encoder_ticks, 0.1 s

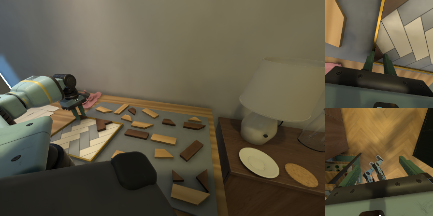R joints 147 96 -93 139 -73 108 -100, 286 -401 148, 1 -1 -100, -57 -82 0, 110. L joints 120 122 -90 74 89 -92 -98, 101 797 48, 0 -1 -100, -77 -64 0, 26. Torso joints 384. Base. Head 55 32. Camera 174 74 448, 49 69 -53, 82 -57 0
3724,3145,986,3632,1215,3282,915,110,3417,3434,1026,2887,3063,1007,931,26,384,0,0,2048,2675,2413

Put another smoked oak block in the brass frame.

3724,3145,986,3632,1214,3282,915,110,3418,3431,1021,2882,3063,1011,929,0,384,0,0,2048,2673,2413
